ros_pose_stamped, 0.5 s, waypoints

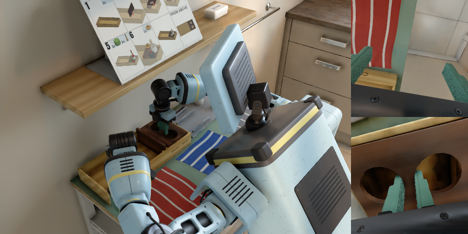R 589 21 68, 1 1 -100, -100 0 -1, 17. L 328 407 194, 0 0 -100, 0 100 0, 110. Base. Camera -299 819 1052, 57 -56 -61, -72 -69 -4
right_pose: {position: {x: 0.5894, y: 0.0213, z: 0.0677}, orientation: {x: -0.708, y: 0.706, z: 0.001, w: 0.007}}
right_gripper: {position: 0.0167}
left_pose: {position: {x: 0.3282, y: 0.4068, z: 0.1937}, orientation: {x: 0.000, y: 1.000, z: 0.000, w: 0.000}}
left_gripper: {position: 0.1100}
base: {forward: 0.0000, left: 0.0000, turn_left: 0.000}

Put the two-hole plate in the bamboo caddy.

right_pose: {position: {x: 0.5896, y: 0.0214, z: 0.0591}, orientation: {x: -0.708, y: 0.706, z: 0.001, w: 0.007}}
right_gripper: {position: 0.0083}
